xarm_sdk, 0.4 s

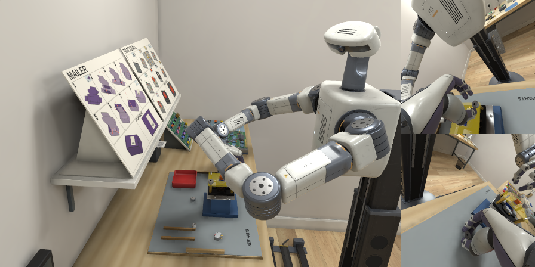R 437 -134 876, 0 0 -100, -36 93 0, 12, tips 15 34 124, 24 59 126, 6 62 125, -10 43 56, -22 42 51. L 428 58 1020, -9 -6 -99, 86 50 -11, 28, tips 15 -25 125, 24 -68 125, 6 -68 125, -10 -40 66, -21 -39 60. Base. Camera 471 1118 1579, 6 -93 -36, -100 -8 2
right.set_servo_cartesian([436.7, -133.6, 876.4, 179.9, -0.1, -158.9])
right.set_gripper_position(106)
right.move_thumb(15.0, 33.6, 123.8)
right.move_index(23.8, 59.5, 125.6)
right.move_middle(6.0, 61.6, 125.2)
right.move_ring(-10.4, 42.8, 55.8)
right.move_little(-22.0, 42.0, 50.9)
left.set_servo_cartesian([427.9, 57.5, 1020.4, -173.7, 0.1, 120.1])
left.set_gripper_position(249)
left.move_thumb(15.1, -24.9, 124.8)
left.move_index(24.2, -68.0, 124.8)
left.move_middle(6.1, -68.0, 125.4)
left.move_ring(-9.9, -40.1, 66.2)
left.move_little(-21.3, -39.0, 59.8)
base.move(0.0, 0.0, 0.0)

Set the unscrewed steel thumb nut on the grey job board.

right.set_servo_cartesian([436.5, -133.8, 876.1, 179.9, -0.1, -158.9])
right.set_gripper_position(0)
right.move_thumb(16.5, 43.0, 121.7)
right.move_index(22.7, 54.3, 124.1)
right.move_middle(6.0, 56.6, 123.3)
right.move_ring(-9.8, 43.1, 55.8)
right.move_little(-21.6, 42.0, 50.8)
left.set_servo_cartesian([425.6, 55.0, 1015.3, -180.0, -0.3, 107.0])
left.set_gripper_position(246)
left.move_thumb(15.3, -24.9, 124.8)
left.move_middle(6.0, -67.8, 125.6)
left.move_ring(-9.9, -40.2, 66.9)
left.move_little(-20.6, -39.0, 59.4)
base.move(0.0, 0.1, 0.0)
